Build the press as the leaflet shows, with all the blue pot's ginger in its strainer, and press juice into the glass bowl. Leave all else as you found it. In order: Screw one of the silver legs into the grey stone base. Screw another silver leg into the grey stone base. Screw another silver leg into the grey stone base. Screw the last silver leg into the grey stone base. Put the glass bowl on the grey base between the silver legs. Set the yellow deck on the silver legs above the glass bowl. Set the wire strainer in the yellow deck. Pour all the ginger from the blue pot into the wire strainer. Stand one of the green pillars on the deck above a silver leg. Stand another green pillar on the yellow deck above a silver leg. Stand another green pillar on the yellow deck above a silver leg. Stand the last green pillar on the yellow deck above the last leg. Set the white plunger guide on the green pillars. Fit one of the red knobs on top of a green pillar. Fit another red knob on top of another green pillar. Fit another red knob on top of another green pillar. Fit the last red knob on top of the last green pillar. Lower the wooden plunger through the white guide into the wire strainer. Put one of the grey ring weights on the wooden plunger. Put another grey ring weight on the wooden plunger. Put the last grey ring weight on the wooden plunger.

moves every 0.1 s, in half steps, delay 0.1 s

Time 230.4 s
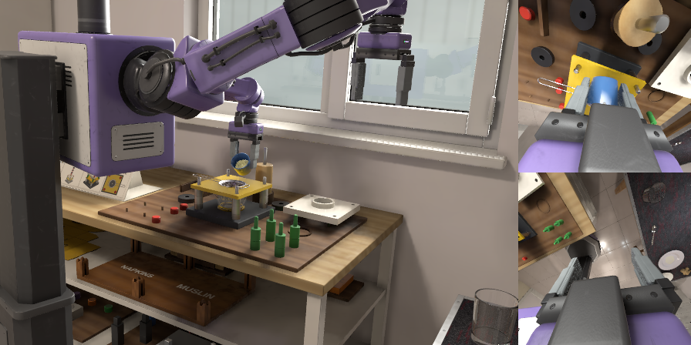C514 R564527512500600500569500428094e525489439 L496593634498600495591500459054e415522629

hold
hold
L499498502515500492500
L497498501532502484500
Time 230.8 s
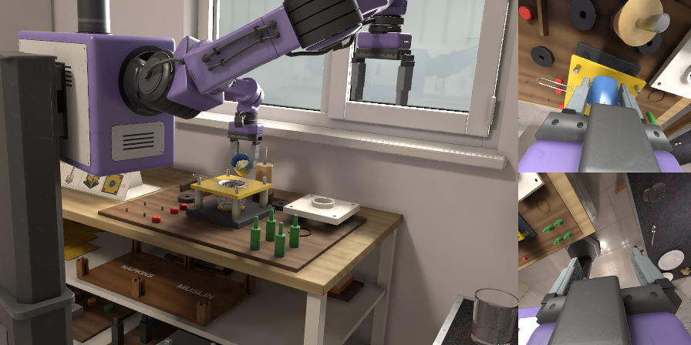C514 R564527512500600500569500428094e525489439 L496593634498600497591500459054e414522629

L496498500556502476500e457480519
L494500495570500469500
L496500489580500463500e475486510
L496502485581502461500e492490503
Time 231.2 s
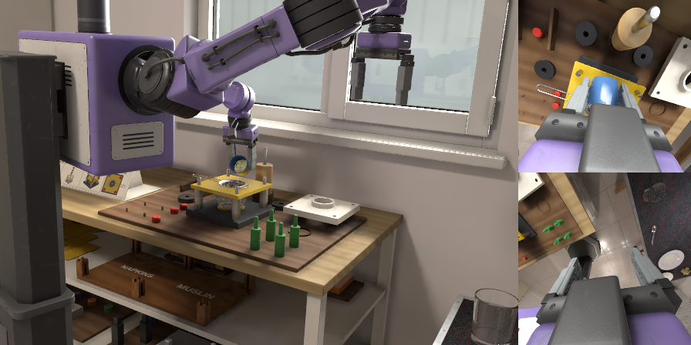C514 R564527512500600500569500428094e525489439 L495593634513594533591501459054e408519632

L497498483573502464500e508500497
L497494483564502469500e519508493
L496490485556502471500
L495490487552500476500
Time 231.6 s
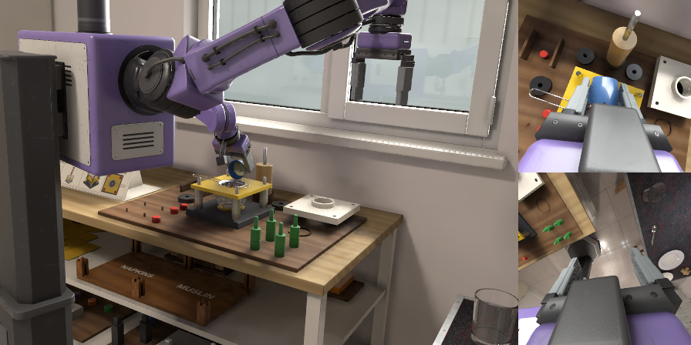C514 R564527512500600500569500428094e525489439 L494593632529570565591501459054e410519631

L495488487547500476500
L495490487544500479500
L494492488537500482500
L496494489531500486500
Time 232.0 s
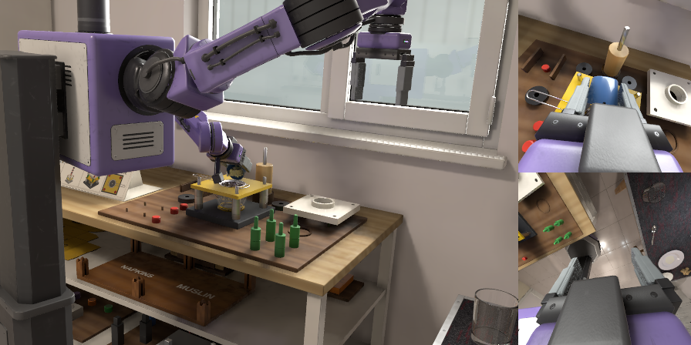C514 R564527512500600500569500428094e525489439 L493591630537547580591500458054e415522629

L497494492526500488500e510532494
L496496494522500491500
L496496494520500490500e500542496
L496496494520500490500
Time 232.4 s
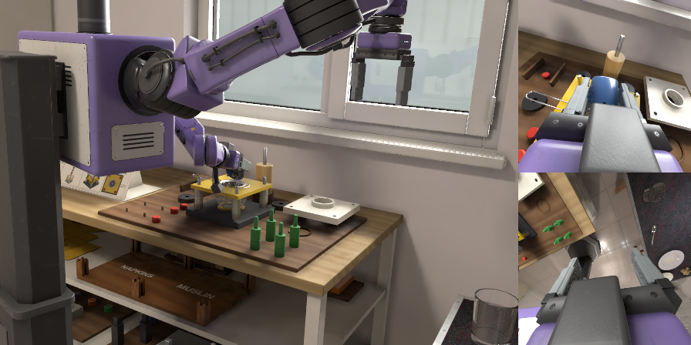C514 R564527512500600500569500428094e525489439 L493590628539533586591500458054e417528627

L495496491520500490500e495544496
L497494492522500491500e496544494
L496496489522500491500e493552492
L495494491522500491500e486558491
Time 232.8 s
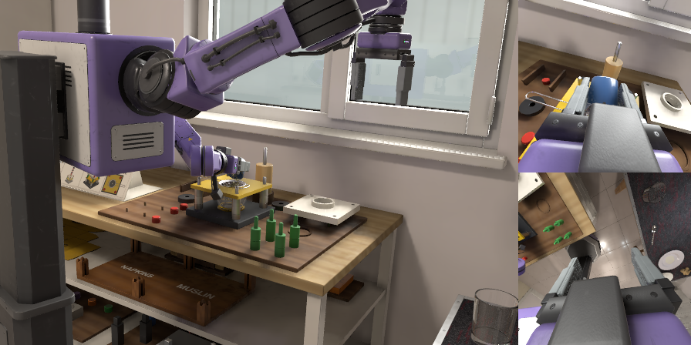C514 R564527512500600500569500428094e525489439 L492589627541521589591500459054e416535626

L493494488520500490500e482560491
L492494485520500490500e480558490
L492494485522500491500e482558487
L492494485522500491500e483554485
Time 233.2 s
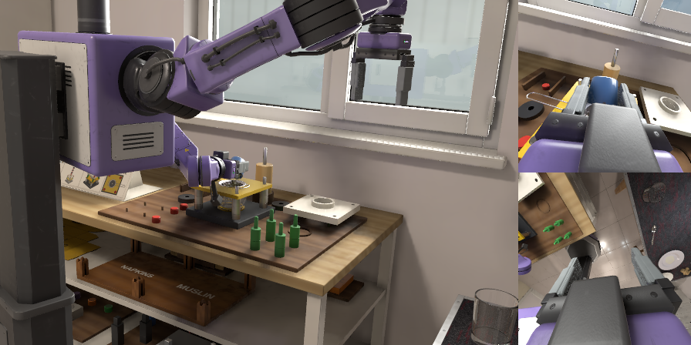C514 R564527512500600500569500428094e525489439 L491589625541508591591500459054e414545625

L494496488e487538489
hold
hold
L499500502
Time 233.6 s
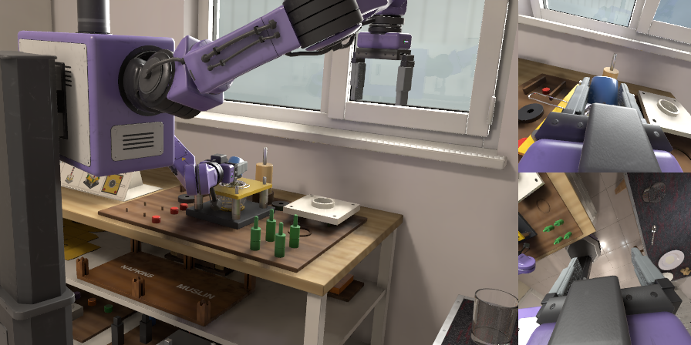C514 R564527512500600500569500428094e525490439 L490588623541501591591500459054e412550623

L504504511486500506500
L509508522469500514500
L513514533443500526500
L516518536421500535500
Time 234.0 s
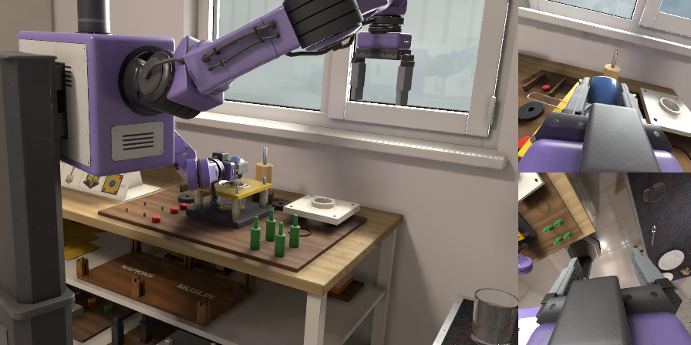C514 R564527512500600500569500428094e525490439 L492590627541517590591500459054e412544626

L514522536403500544500e463408540
L515520529392500550500e460420532
L513512524384500551500e467440522
L515500520384500548500e489460510
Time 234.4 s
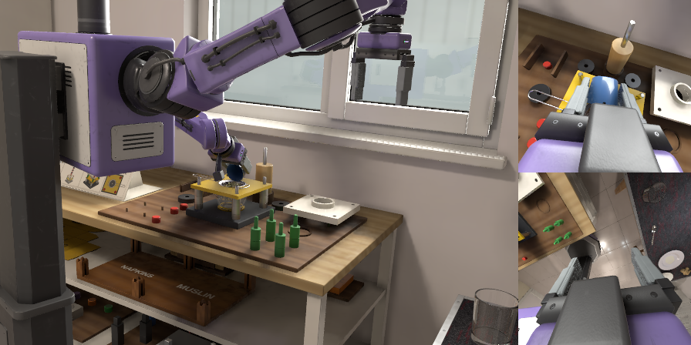C514 R564527512500600500569500428094e525489439 L494594633526572564591503460054e406530632

L514492513389500546500e514480498
L511492505396500541500e535496488
L507494499415502534500e547506481
L504496497435502524500
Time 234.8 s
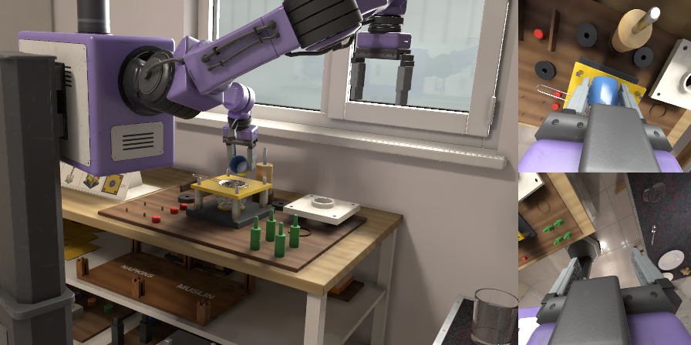C514 R564527512500600500569500428094e525490439 L495593635503599511591501459054e410528630

L502498496460502514500
hold
hold
hold
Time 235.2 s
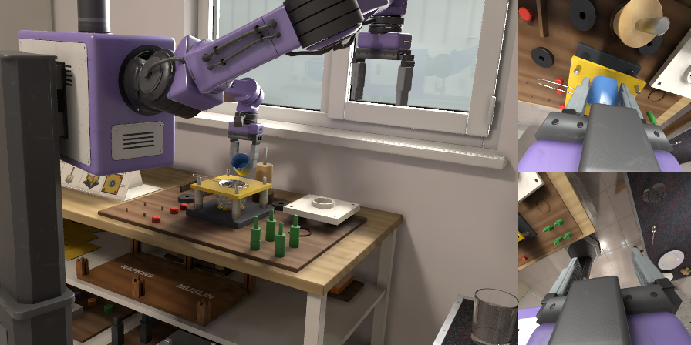C514 R564527512500600500569500428094e525489439 L496593635497600493591500458054e414529629

hold
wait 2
L480488504496508505500
L460478510489516508500
L423476521480530515500
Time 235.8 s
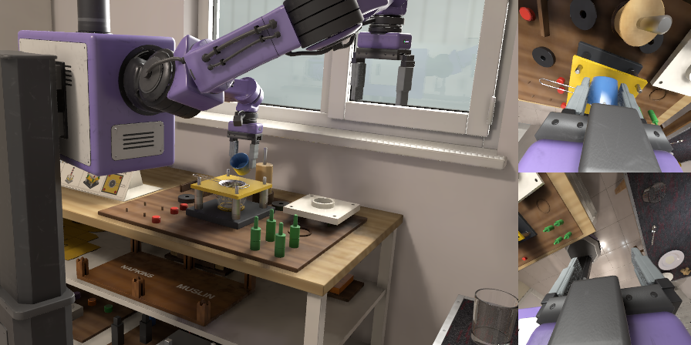C514 R564528512500600500569500428094e525489439 L493591635495600492589500455054e413528629

L395484529472542522500e456498517
L372496536466552528500e459504516
L361508540464558534500e462508510
L355514543463560535500e467506509
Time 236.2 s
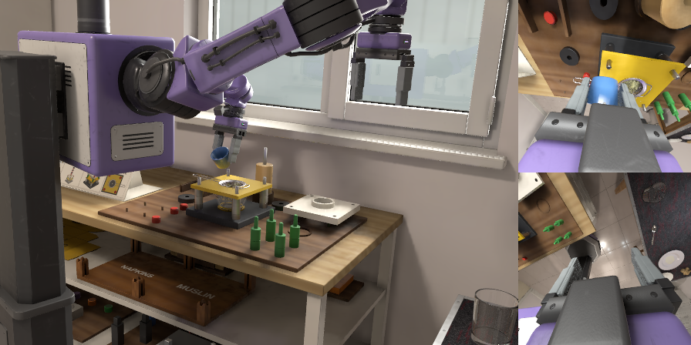C514 R564527512500600500569500428094e525490439 L474590640478595479574502433054e406528632

L355520543465560536500e472510507
L361536544471558537500
L371554542475554537500
L380574542483550536500e501520498
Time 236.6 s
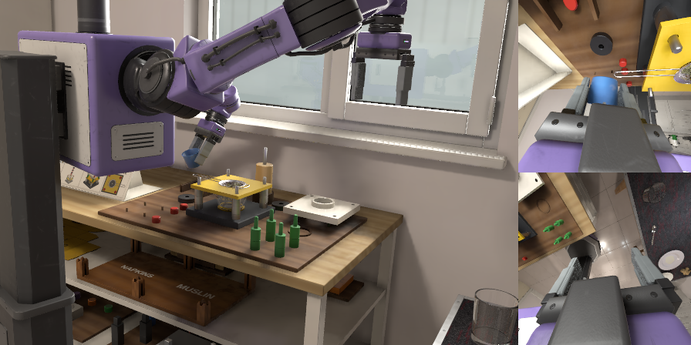C514 R564527512500600500569500428094e525489439 L451595648452584475547501412054e401530633

L388588539485546535500e501528494
L395594538491544533500
L403594535492540531500
L424588528493532523500
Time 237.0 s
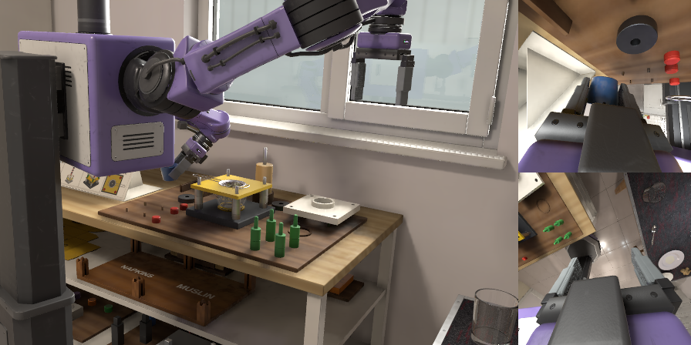C514 R564527512500600500569500428094e525490439 L434610654431571484524501403054e402536632

L451578519495520515500
L476560508
L490542502
L497522501502502501500
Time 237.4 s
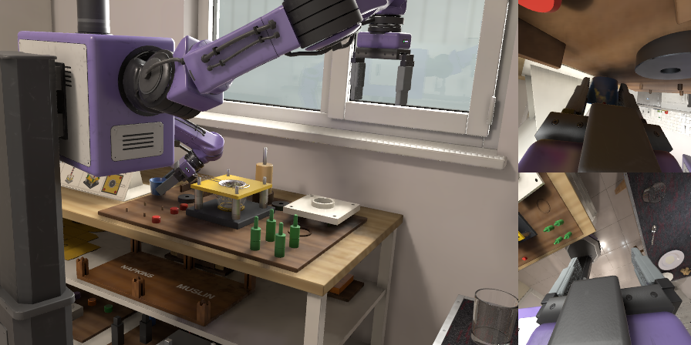C514 R564527512500600500569500428094e525490439 L428621656425565488515500401054e404543629

hold
hold
hold
L500502500500500500518
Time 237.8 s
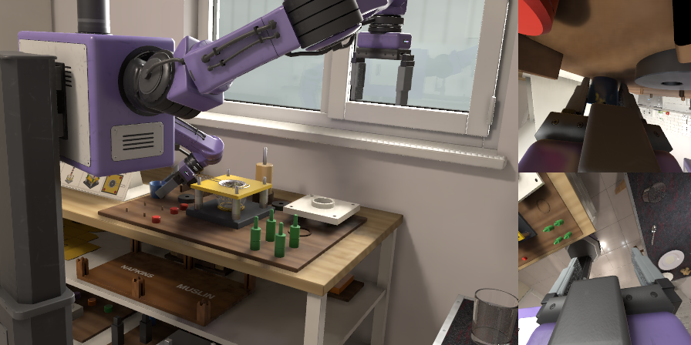C514 R564527512500600500569500428094e525490439 L427622657425565489515501401054e405544629

hold
hold
hold
L500496500
L500478500e488492506
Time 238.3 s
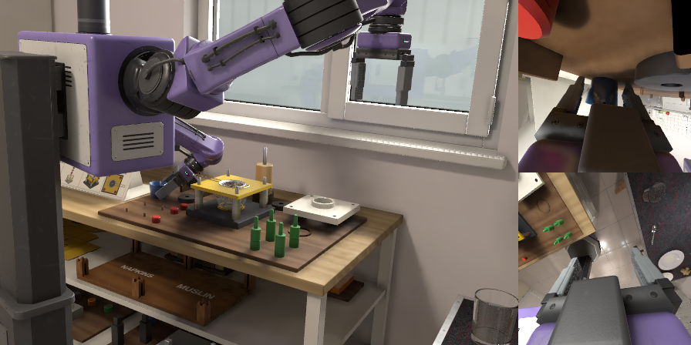C514 R564527512500600500569500428094e525490439 L427623656425565489515500401072e405544628

L501454498
L507424495499502497500
L516404485500506496500
L541406462501514489500
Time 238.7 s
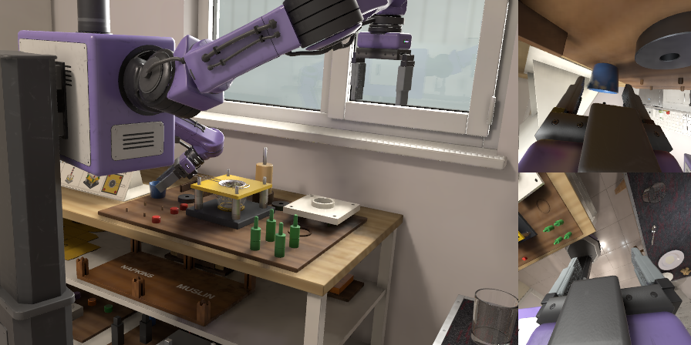C514 R564527512500600500569500428094e525489439 L429612656426566490513500401072e401537632

L564420437500520482468
L582432422500526478500
L590440415499528475500
L594444412499528475500
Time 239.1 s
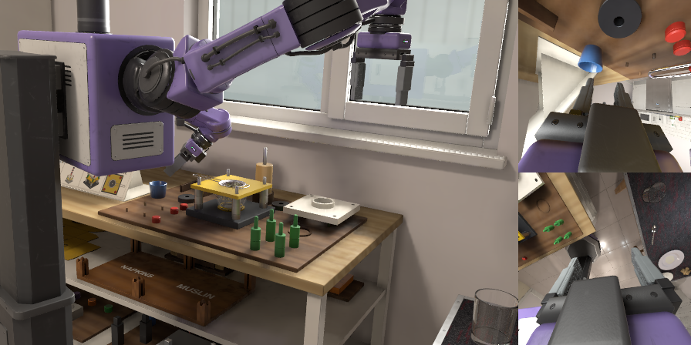C514 R564527512500600500569500428094e525489439 L440600645433575500500500400040e400527634

L596448411497528474500e529474494
L598452407497530474500e533484491
L599460406495530473500e539496488
L602478403493530472500e548506483
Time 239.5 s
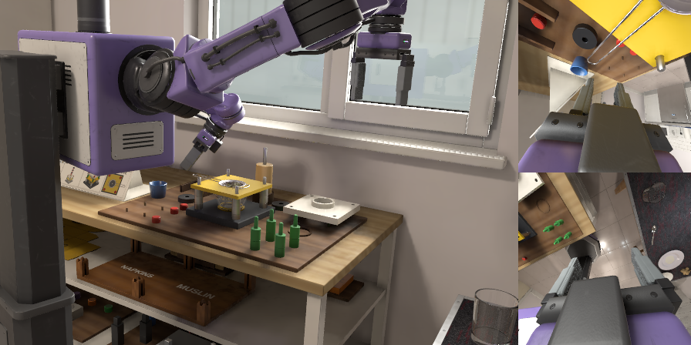C514 R564527512500600500569500428094e525489439 L457592629446584510483500402040e406524632

L603494401491532473500e552518479
L604510399488532474500e558536472
L604518399486532473500
L604522399484532472500
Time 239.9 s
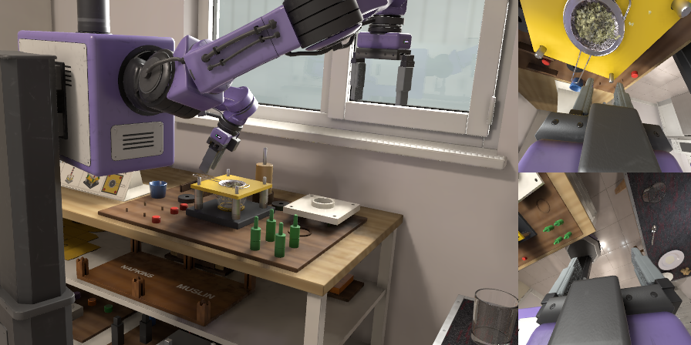C514 R564527512500600500569500428094e525489439 L474592613461591513465499406040e415528628

L602524398484532474500e558546459
L603526397484532474500e559554451
L603526397484532474500e560556445
L605526397484530474500e557550441
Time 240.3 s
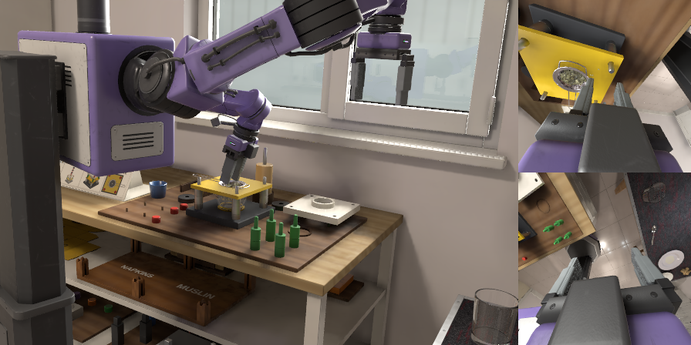C514 R564527512500600500569500428094e525489439 L491596596477597510448496415040e426536620

L603524397484530472500e555546437
L602524398484530472500e552542434
L595522404485530475500e548536432
L581518419488526479500e539528441
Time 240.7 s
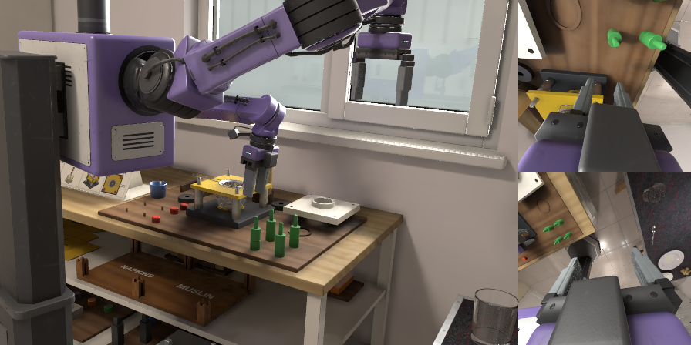C514 R564527512500600500569500428094e525489439 L508600579492600504434498425040e435543609

L561514438491520482500e529520454
L538510463e516512472
hold
hold
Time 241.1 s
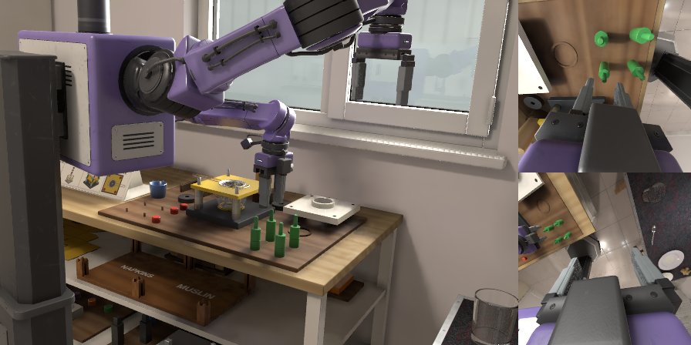C514 R564527512500600500569500428094e525489439 L516601571499600500427500431040e439545604

hold
hold
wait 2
L500518500
L500538500
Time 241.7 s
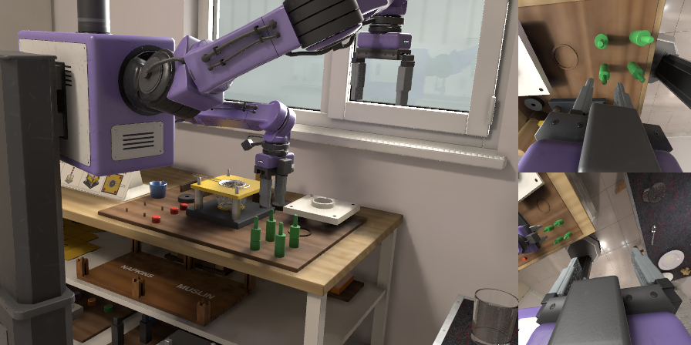C514 R564527512500600500569500428094e525489439 L516601571500600500427500431040e439545603

L498560499e498528486
L500570500e495534482
L498570499e495532482
L499560502e496526485
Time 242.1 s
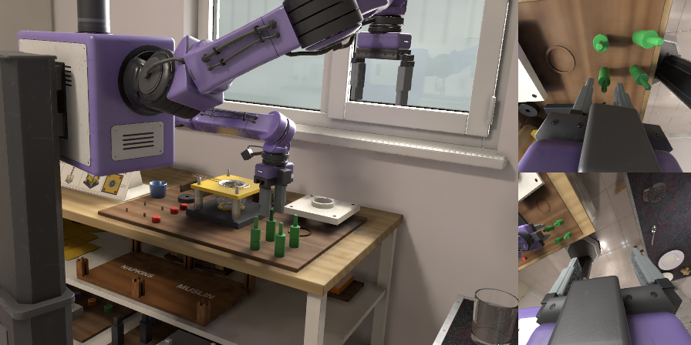C514 R564527512500600500569500428094e525489439 L517611571500600500427500431040e438550600

L498540499
L500520500
hold
L500500500500500500460
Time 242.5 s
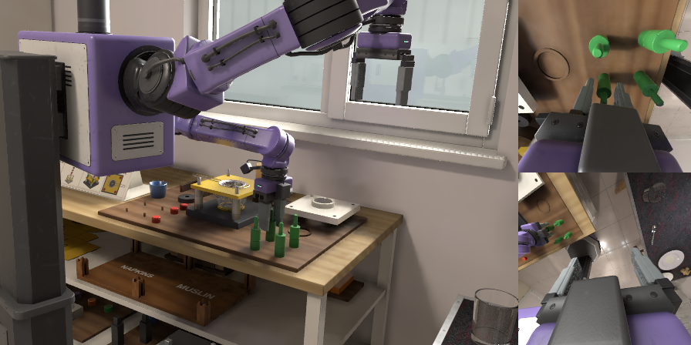C514 R564527512500600500569500428094e525489439 L516617571500600500427500431040e438552599

hold
hold
hold
hold
